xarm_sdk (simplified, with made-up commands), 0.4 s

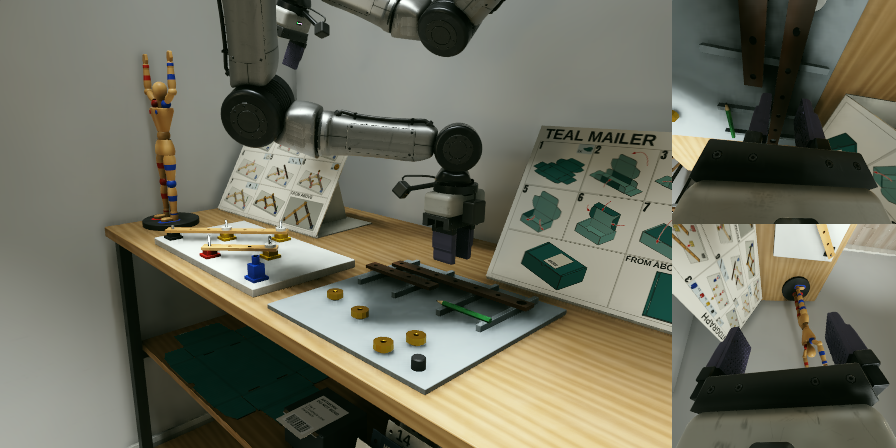R 494 237 396, 15 35 -93, -85 53 6, 94. L 113 -70 72, 0 0 -100, 62 -78 0, 31. Camera -702 146 336, 97 -3 -25, -3 -100 -1
right.set_servo_cartesian([493.7, 236.8, 396.2, 176.1, 21.7, -123.4])
right.set_gripper_position(850)
left.set_servo_cartesian([113.4, -69.6, 71.6, 179.9, 0.0, 38.6])
left.set_gripper_position(277)

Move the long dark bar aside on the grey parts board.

right.set_servo_cartesian([493.7, 236.9, 396.2, 176.1, 21.7, -123.4])
left.set_servo_cartesian([112.8, -69.3, 56.1, 179.9, 0.0, 38.7])
